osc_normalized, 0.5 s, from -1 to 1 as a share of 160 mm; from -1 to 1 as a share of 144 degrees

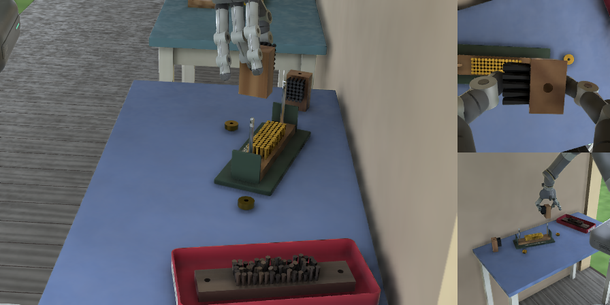R 626 -4 273, 29 -17 -94, -46 -89 2, 59, tips 0 -43 176, 30 95 176, 0 39 178, -30 101 174. Camera 414 -1291 729, 11 88 -46, 99 -11 4

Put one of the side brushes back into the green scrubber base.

[-0.233, 0.109, -0.165, 0.000, 0.000, 0.000, 0.43, 0.000, 0.000, 0.000, 0.000, 0.000, 0.000, 0.000, 0.000, 0.000, 0.000, -0.008, 0.004]
